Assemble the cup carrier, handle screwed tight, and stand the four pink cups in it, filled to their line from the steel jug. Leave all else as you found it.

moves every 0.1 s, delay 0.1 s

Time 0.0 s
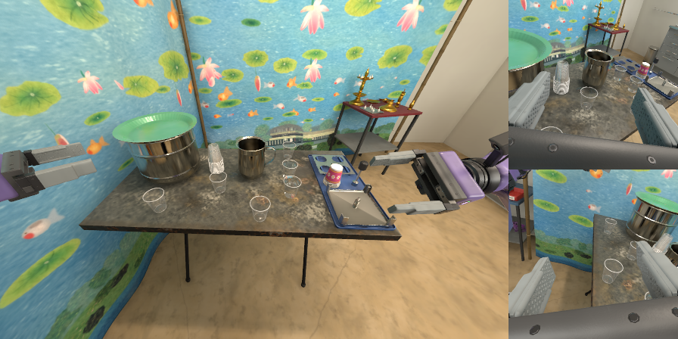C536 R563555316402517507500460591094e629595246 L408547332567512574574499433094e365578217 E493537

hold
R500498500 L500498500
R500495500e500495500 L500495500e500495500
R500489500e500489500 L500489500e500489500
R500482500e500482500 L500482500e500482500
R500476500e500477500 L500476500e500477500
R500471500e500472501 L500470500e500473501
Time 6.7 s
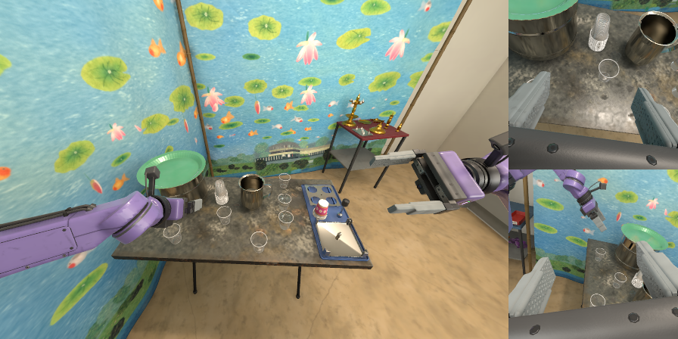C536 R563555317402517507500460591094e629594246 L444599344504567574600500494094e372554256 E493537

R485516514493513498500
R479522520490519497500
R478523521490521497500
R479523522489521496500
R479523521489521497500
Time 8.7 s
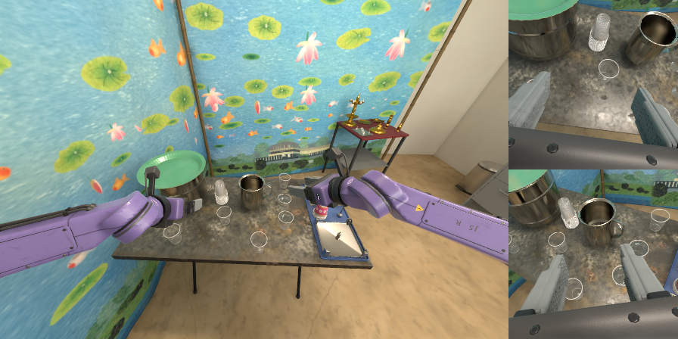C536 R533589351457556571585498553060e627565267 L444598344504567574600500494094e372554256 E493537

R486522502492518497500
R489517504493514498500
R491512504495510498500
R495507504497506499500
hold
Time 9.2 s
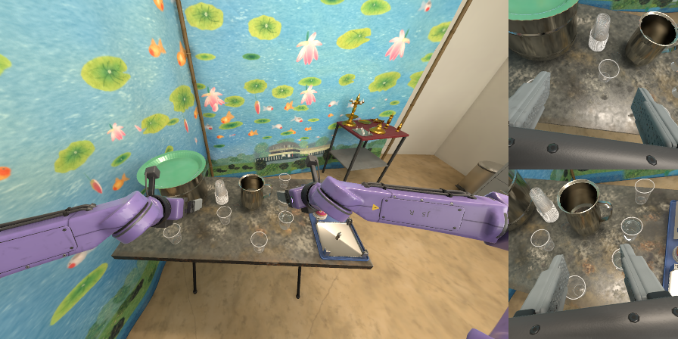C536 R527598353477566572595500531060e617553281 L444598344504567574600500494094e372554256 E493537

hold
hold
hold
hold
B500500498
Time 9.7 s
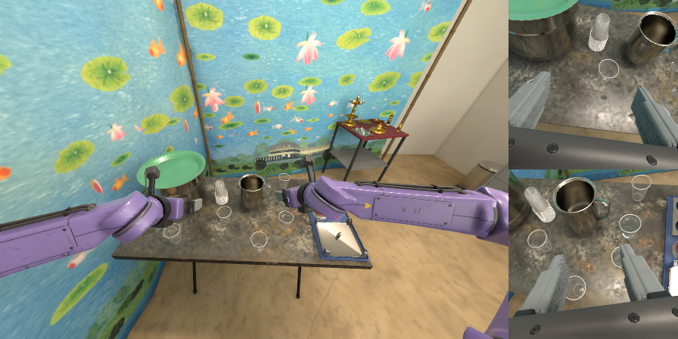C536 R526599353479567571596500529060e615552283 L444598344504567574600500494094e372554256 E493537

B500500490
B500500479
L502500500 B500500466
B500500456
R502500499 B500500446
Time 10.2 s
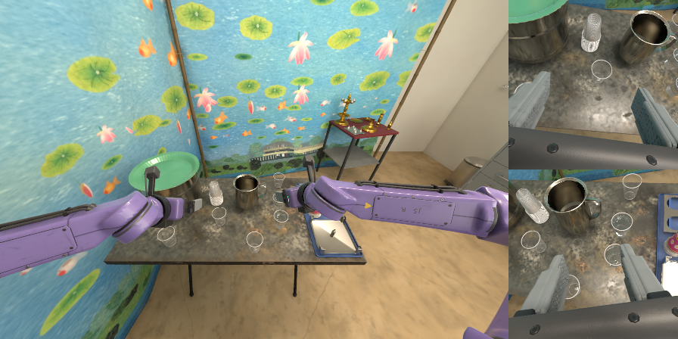C536 R526598353479567571596500529060e616552283 L444599344505567574600500494094e372554256 E493537

B500500438
L501499500 B500500430
L501499500500501500500 B500500424
R501500500 B500500419
L501500500 B500500417
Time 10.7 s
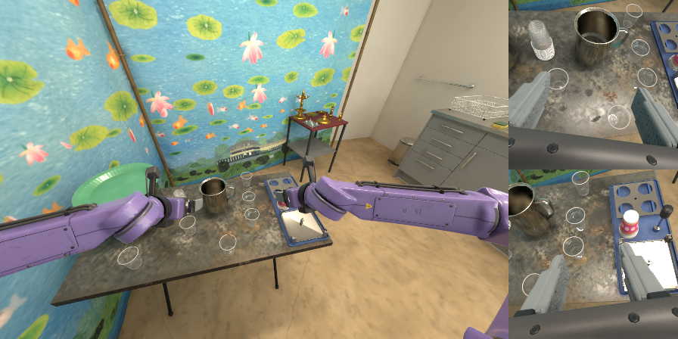C536 R527599353479567571596500529060e616552283 L444598344505567574600500494094e373554256 E493537

L501500500 B500500416
R501499500500501500500 B500500416
B500500417
R500499499 B500500421
R499500499500500500500 B500500427
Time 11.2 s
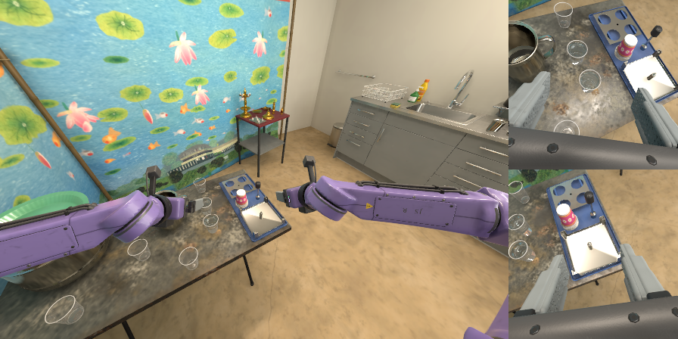C536 R527598353479567572596500528060e615552282 L444598344505567574600500493094e372554256 E493537

B500500434
R499500500 L499500499 B500500442
B500500451
R499500500 B500500461
L498500500 B500500472
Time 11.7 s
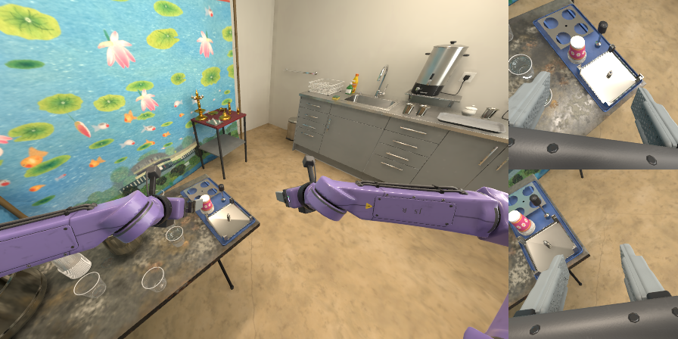C536 R527598353479567571596500528060e615552283 L444598344505567574600500493094e372554256 E493537

B500500484
R498500500 L497500499500499500500 B502500492
L498500499 B511500490
B526500480
L501501503 B541499467
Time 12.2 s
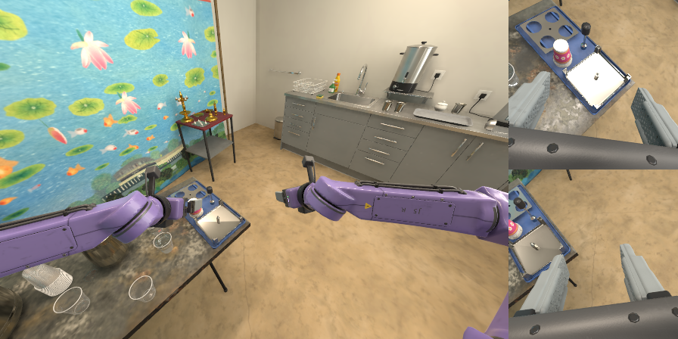C535 R526598354479567572596500528060e615552284 L444598344505566575600500494094e372554257 E493537

R501503507 L502503507 B552498456
R502503506 B560497450
B563497449
B561497451
L501499499500501500500 B554498456
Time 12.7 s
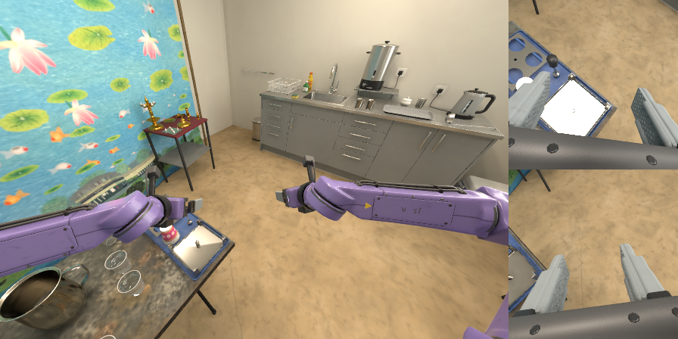C536 R526599353479567571596500528060e615552282 L444599344504567574600500494094e372554256 E493537

B544498464
L500499498 B531499475
B515499488
R499497496 L499498494 B504500503
R498497495 L498497494 B501500514
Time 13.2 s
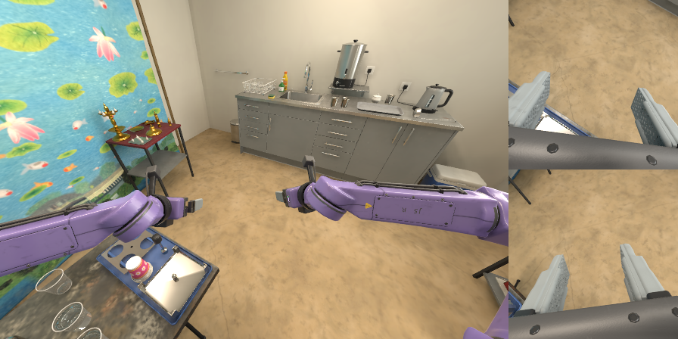C536 R526599353479567571596500528060e615552281 L444599344505567574600500493094e372554254 E493537

B503500526
R498501502500499500500 L498501501500499500500 B506500538
B508500549
L499501501 B510500558
B510500566
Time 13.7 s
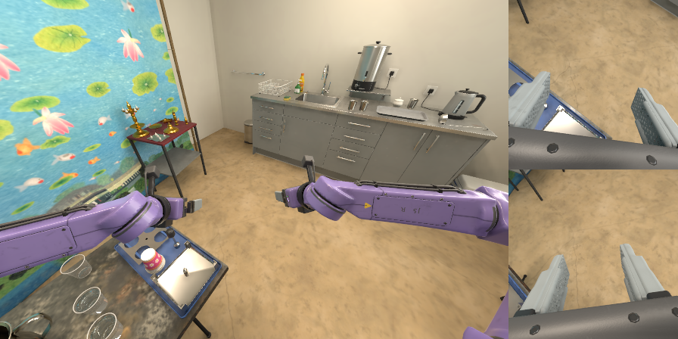C536 R526599353478567571596500529060e615552283 L443599344504567574600500494094e372554256 E493537

R498499498 L498499498 B511500573
B512501579
B513501583
B514501585
L499500500 B514501584
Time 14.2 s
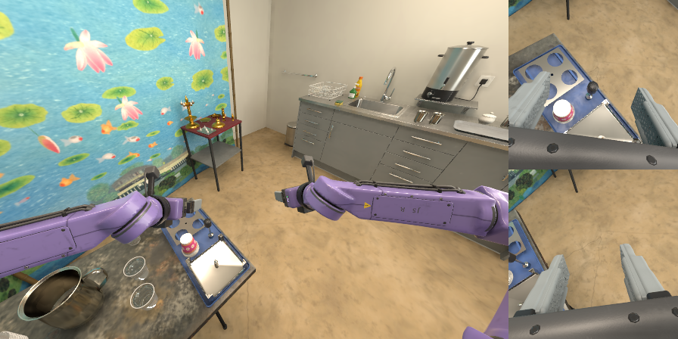C536 R526599353478567571596500529060e615552283 L443598344504567574600500494094e372554256 E493537

B513501583
B512501579
B511501574
B511500566
B509500558
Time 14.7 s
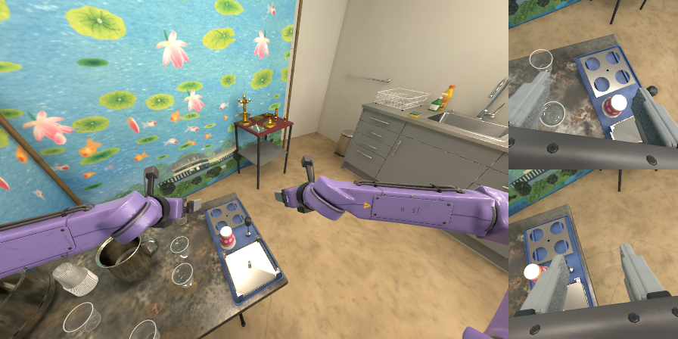C536 R526599353478567571596500529060e615552283 L443599344504567574600500494094e372554255 E493537

L501500500 B508500548
R501499499 B506500538
L502499499 B504500525
R502499499 B502500513
R503500499 L503499500
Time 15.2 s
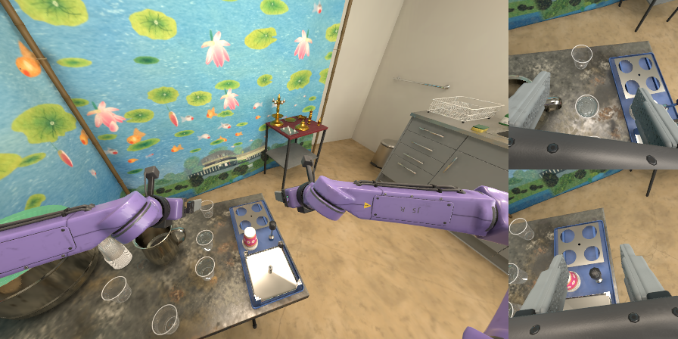C536 R526598353479567571596500529060e615552283 L443599344505567574600500494094e372554255 E493537

hold
hold
hold
hold
E501503
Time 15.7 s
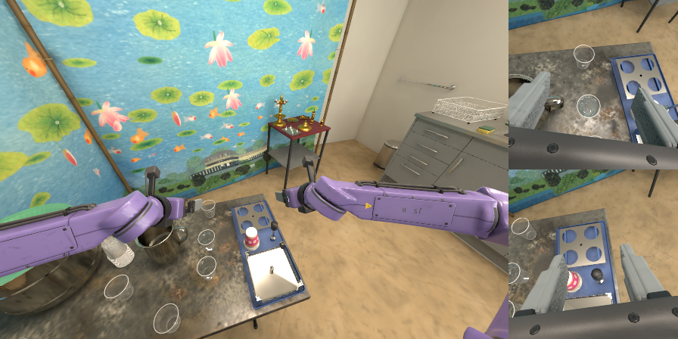C536 R526599353478567571596500529060e615552283 L444598344504567574600500494094e372554256 E493537

E506522
E513551
E521581
E525594
E523585
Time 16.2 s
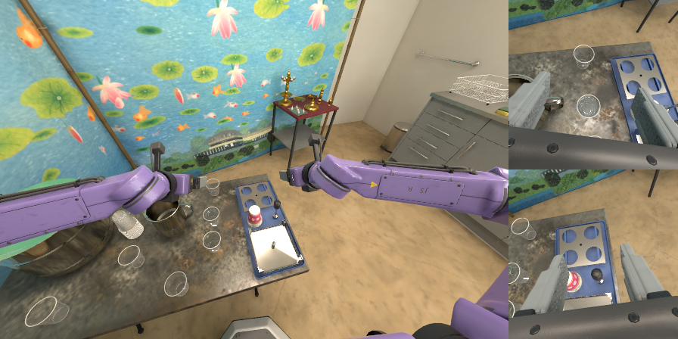C545 R531596354481567572597500525060e617550280 L448596348507567574600500490094e373551263 E495546

E515556
hold
hold
hold
hold
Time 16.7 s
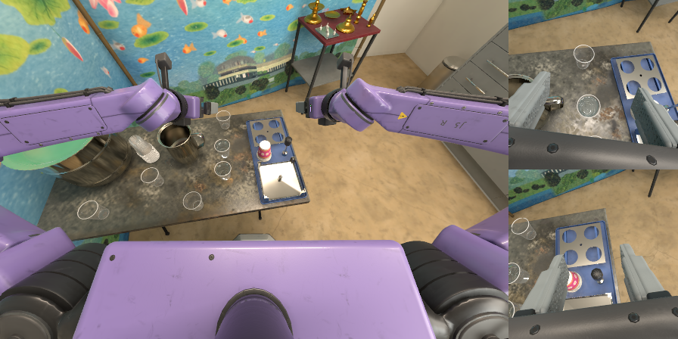C562 R540592356487567573598500518060e620546276 L457592356513567573599500483094e376547277 E500563

hold
hold
R493516511497500499490 L512504491501507499460
R486532523493500499500 L525507484502514498460
R481545532491501498500 L536511482502520497464
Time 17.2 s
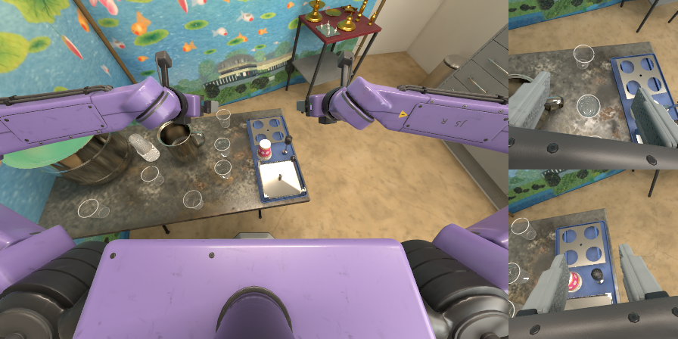C562 R540592357487567573598500518050e620545277 L458592356514567573598500482086e376547277 E500563

R478549535490501499500 L540512486503522497500
R478550535490501499500 L542513488503523497500
R479550535490500499500 L544513487503523497500
R479549534490500498500 L545515484503523497500
R478549534490500498500 L545517482503523497500
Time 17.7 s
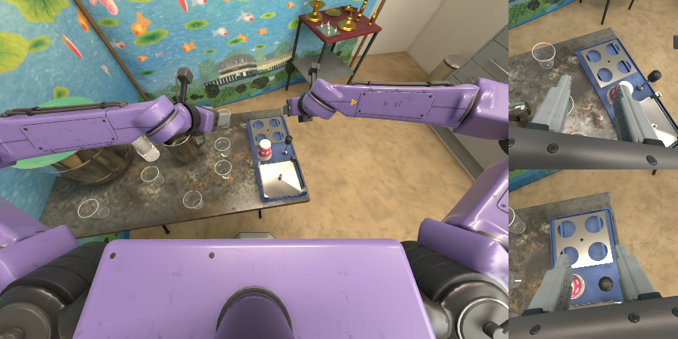C562 R532612371489577563599500516050e607546294 L474596350537563568589498454050e377550280 E500563

R478549534490500498500 L545520479503523497500
R478549535490500499500 L543523476503523497500
R478549535490500499500 L541528472502523496500
R479548534490501499500 L538533469502523496500
R480545531491501499500 L532539465502523496500
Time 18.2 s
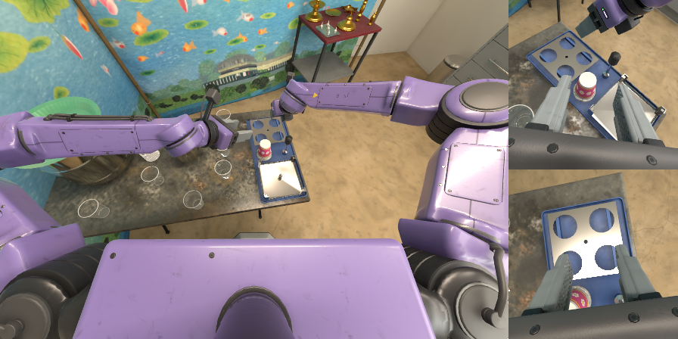C562 R523632385492586551599500516050e589555308 L492605341559559555569497428050e381553287 E500563

R482540528492500499500 L525544462503522497500
R485532522494500499500 L515549457503522497500
R489523517496500499500 L507551454503522497500
R493513510 L498549453503522497500
L492545453502520497500
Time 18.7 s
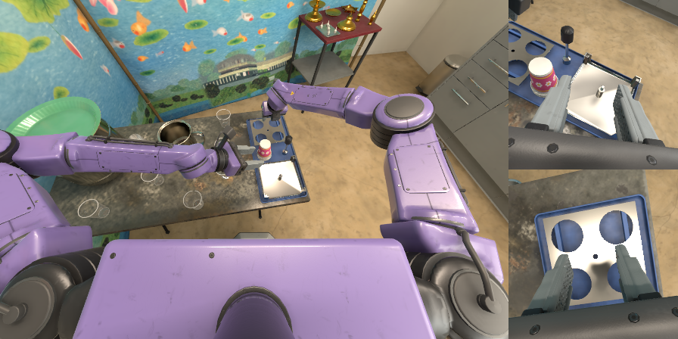C562 R516648396494591541599500516050e572568315 L501623325576554536544498410050e382565291 E500563

R499501501 L489537457502518498500
L490529462501515498500
L493520470501512499500
L495514478501509499500
L497508487
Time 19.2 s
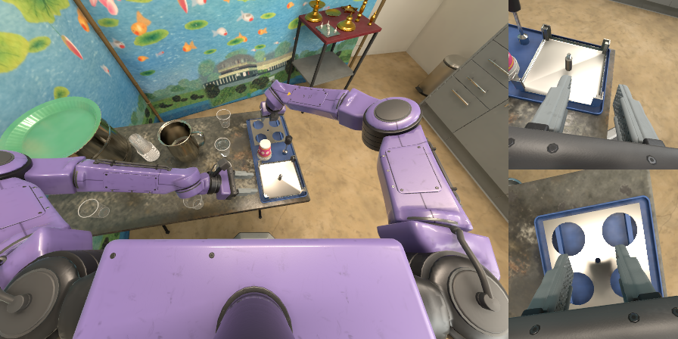C562 R516649397494591540599500516050e570569316 L498638309585550517520500402050e378572286 E500563

hold
L500501498500501500500
R500500500
hold
hold
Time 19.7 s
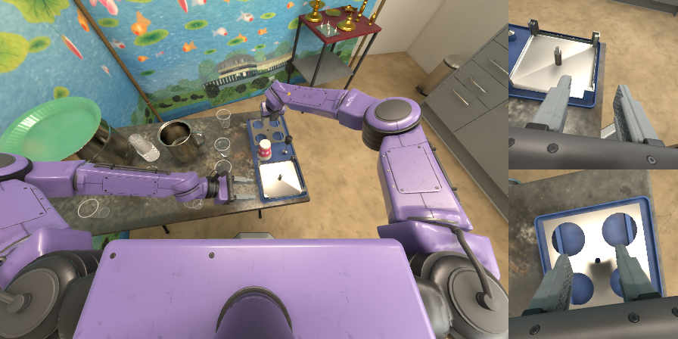C562 R516649397494591540599500516050e570569316 L497640305586550514515500401050e377572285 E500563

R499517508
R498535515
R497550522
R496551523
R496542519
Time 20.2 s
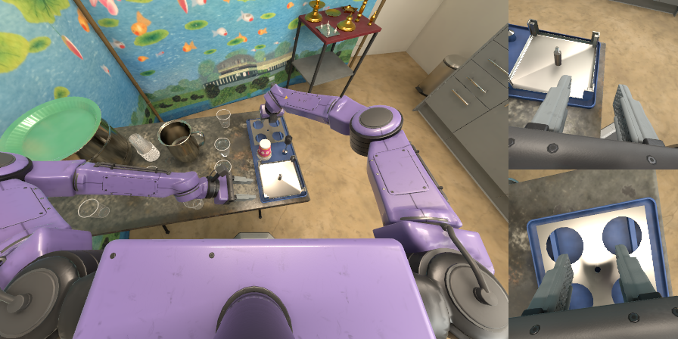C562 R515658401494591540599500515050e564577316 L497640305586550513515500401050e377572286 E500563

R498529512
R499515506
hold
hold
hold
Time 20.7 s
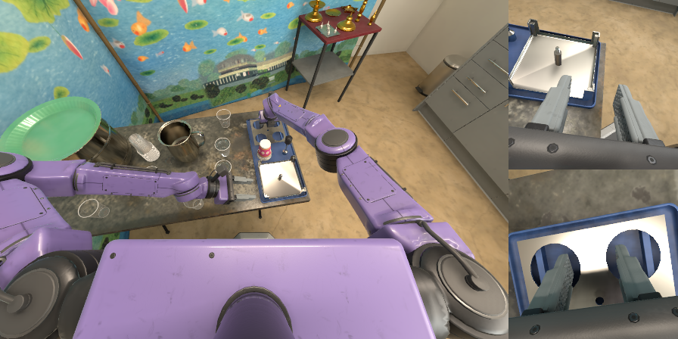C562 R514670406494591540599500516050e549589313 L497640305586550513515500401050e377572286 E500563

hold
R500500500500500500460
R500500500500500500460
R500500500500500500460
R500502499499500500490
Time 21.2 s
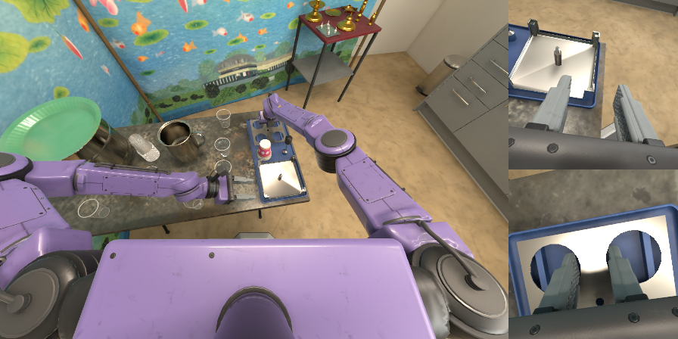C562 R514669407494591541599500515028e549589313 L497640305586550513515500401050e377572286 E500563

R500502499499500500490
R500502499499500500490
hold
hold
hold
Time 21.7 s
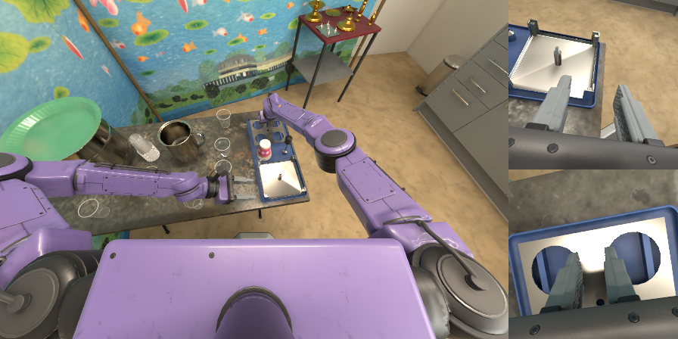C562 R514669407494591541599500515027e549589313 L497640306586550513515500401050e377572286 E500563

hold
R500491499
R500477499
R500457500
R500443499
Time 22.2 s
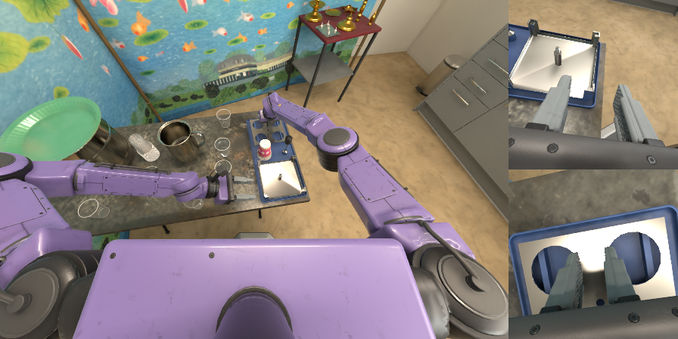C562 R514667406494591540599500515027e551587313 L497640305586550513515500401050e377572285 E500563

R501434496
R502434490
R504441477
R506453462
R509469447
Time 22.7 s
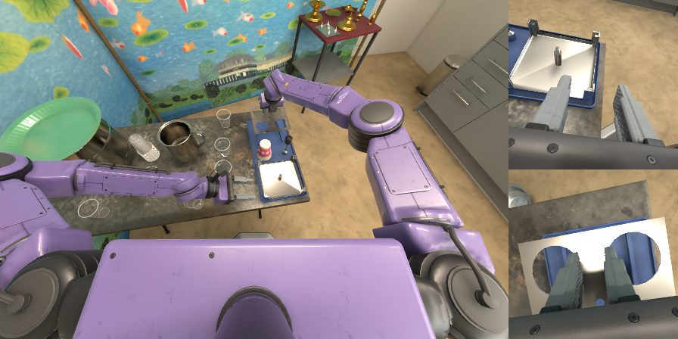C562 R515643404494591541599500515027e565569316 L497640305586550513515500401050e377572285 E500563

R511483438
R511494433
R511498432
R511500431500500500500
R511500431
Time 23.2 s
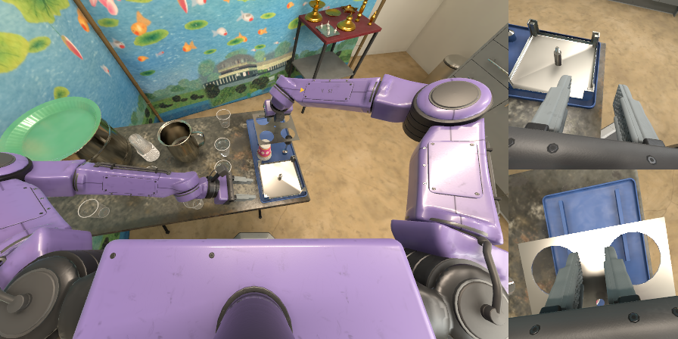C562 R518635380494591541599500515027e584555311 L497640305586550513515500401050e377572285 E500563

R511501431
R511503432
R510511435
R509522440
R507538456
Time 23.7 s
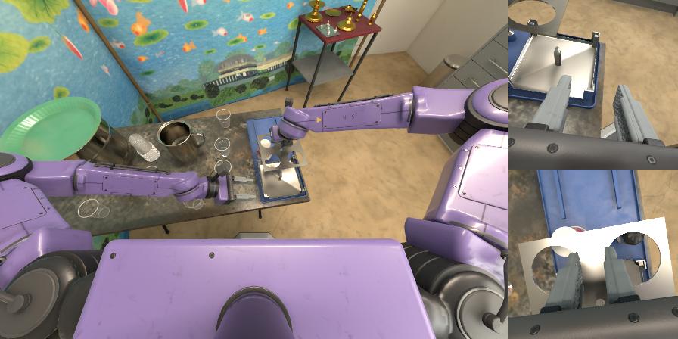C562 R523635353494591542599500515027e597550303 L497640305586550513515500401050e377572286 E500563

R504552474
R502553489
R500546496
R500529498
R500514498
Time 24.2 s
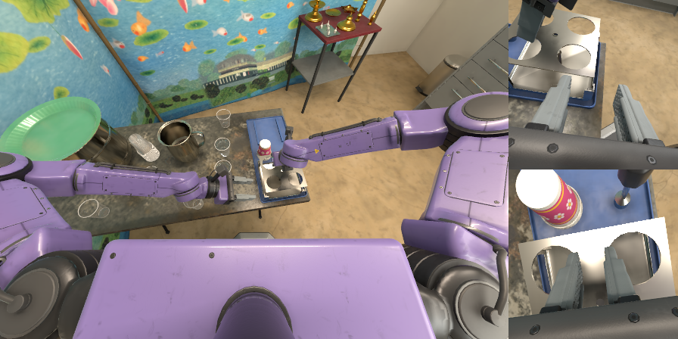C562 R525652341494591541599500515027e597558305 L497640305586550513515500401050e377572285 E500563

hold
hold
hold
hold
R500502500
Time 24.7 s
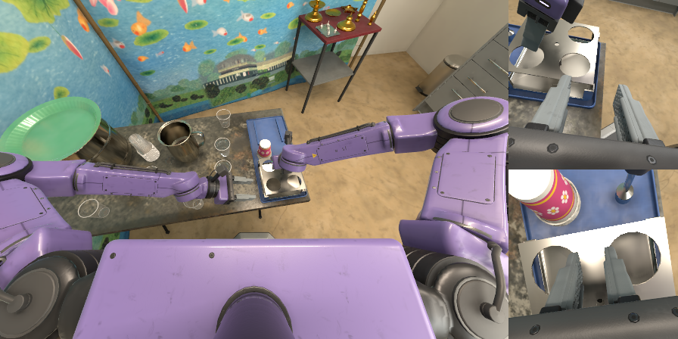C562 R525657341494591541599500515027e597561306 L497640305586550513515500401050e377572285 E500563

R501504499
R501508499
R501510499
R500511500
R500511500
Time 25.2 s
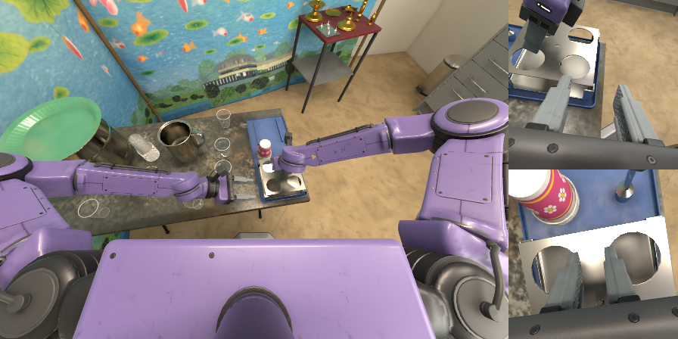C562 R525659341494591541599500515027e596562306 L497640305586550513515500401050e377572286 E500563

hold
hold
hold
R500500499
hold
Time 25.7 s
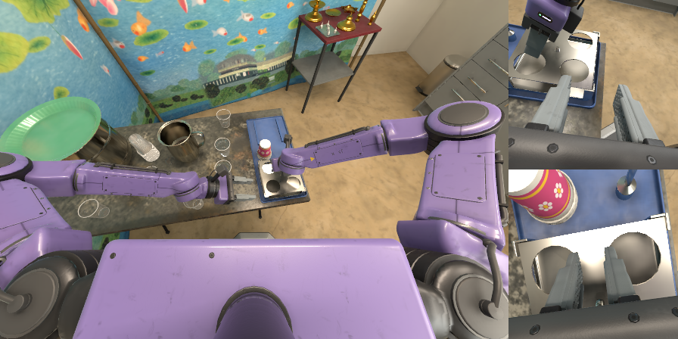C562 R525662341494591541599500515027e596564306 L497640305586550513515500401050e377572285 E500563

hold
R500500500500500500519
hold
hold
hold
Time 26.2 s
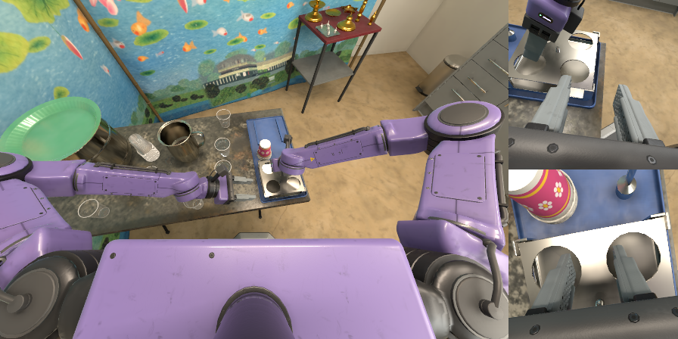C562 R525662341494591541599500515046e596564306 L497640305586550513515500401050e377572285 E500563

R500493498499499500506
R501481494499498499500
R502468494497494498500
R503460497494489496500
R504457503492484495500
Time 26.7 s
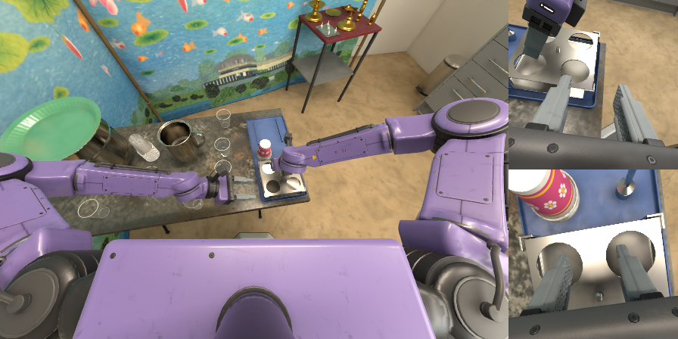C562 R525657339494592540598499518052e597560305 L497640305586550513515500401050e377572285 E500563

R504458507490481494500
R505461511489480494500
R505467514489480494500
R507473519489480494500
R509481523489480494500
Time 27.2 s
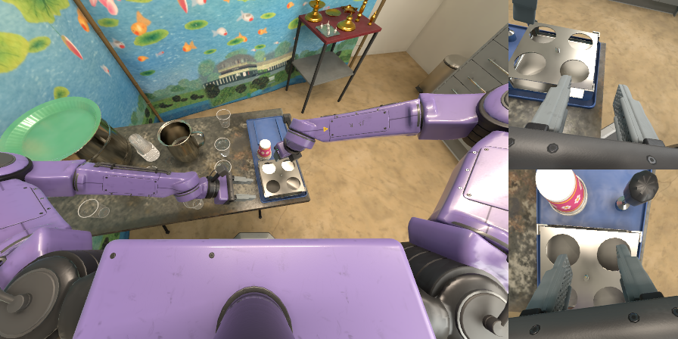C562 R527641342493596526591496542052e600548301 L497640305586550513515500401050e377572285 E500563

R511488529489480494500
R512495533489480495500
R513500535490481495500
R512503534491482495500
R511503529493485495500
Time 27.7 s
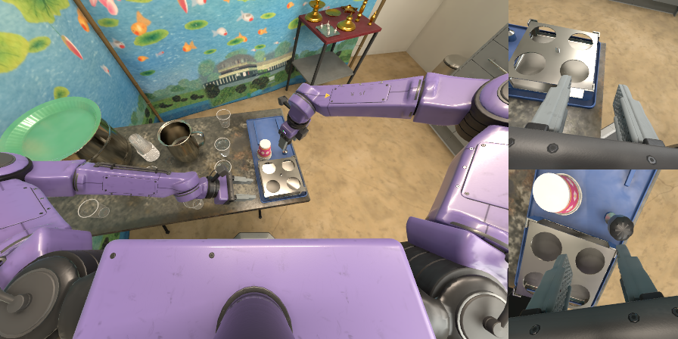C562 R531636354496600509575498566052e595547303 L497640305586550513515500401050e377572285 E500563

R508503522494488496500
R506501515496492498500
hold
R501500503500498500500
hold
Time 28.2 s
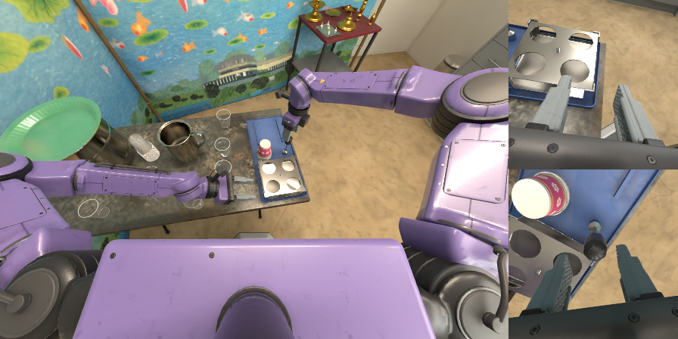C562 R535637363500600500563501577052e589549307 L497640305586550513515500401050e377572285 E500563

R500500500
hold
R501502500
R501513500
R501526500
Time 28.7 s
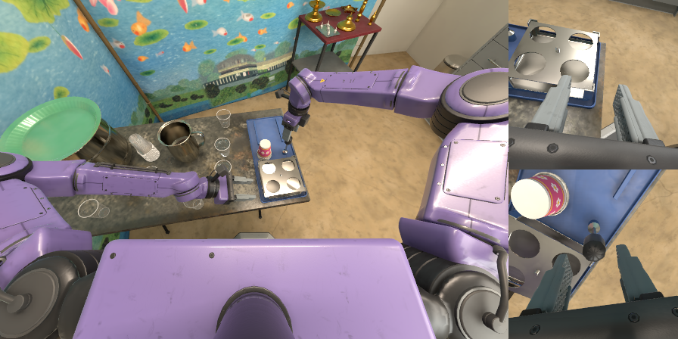C562 R535637363500600500563500578052e589549307 L497640305586550513515500401050e377572285 E500563

R500536500
R500538501
R500532500
R500523500
R500513500
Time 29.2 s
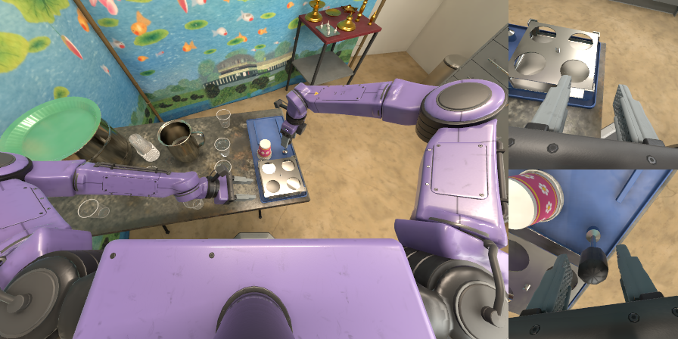C562 R535650363500600500563500578052e587556310 L497640305586550513515500401050e377572285 E500563

hold
hold
hold
R500500499500500500460
R500500499500500500460
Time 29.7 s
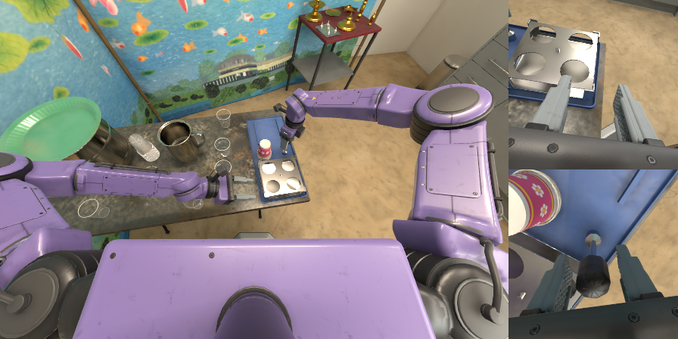C562 R535653363500600500563500578052e587558310 L497640305586550513515500401050e377572285 E500563

R500500500500500500462
hold
R500500500
hold
hold
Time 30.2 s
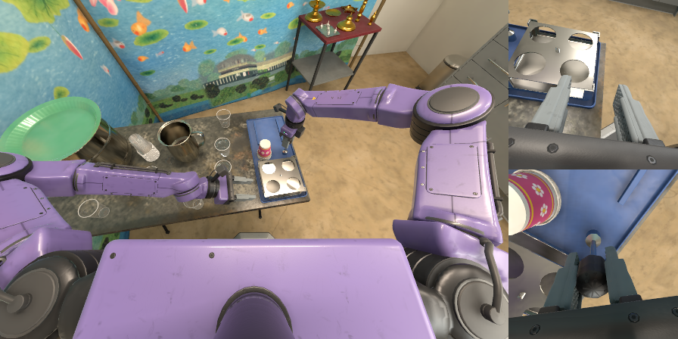C562 R535653363500600500563500578029e587558310 L497640305586550513515500401050e377572285 E500563

R500491500 L514511502499500505490
R500481500500499500500 L527522505498500510500
R500467501500494500500 L540531506498500513500
R501459500500489500500 L543533507498500514500
R499459494500483500500 L540533505498500512500
